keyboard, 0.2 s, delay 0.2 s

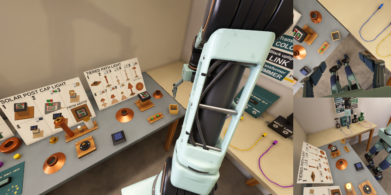R 221 479 497, 0 100 0, 100 0 -3, 120. Base. Camera 744, 0 70 71, 100 0 0

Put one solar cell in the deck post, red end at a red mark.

> a28 f25 w12 e22 x59
